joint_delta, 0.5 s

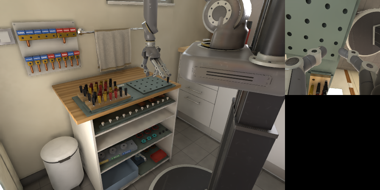R joints 18 46 -25 112 23 37 123, 430 -306 117, -5 2 -100, -95 31 5, 25, tips 0 -25 176, 30 123 159, 0 24 179, -30 124 157. Torso joints 871. Base. Camera 63 660 485, 36 -82 -45, -91 -40 1

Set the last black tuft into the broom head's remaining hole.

R637514506470477503351499t500500500i500503497m500500500r500500500 B500500500
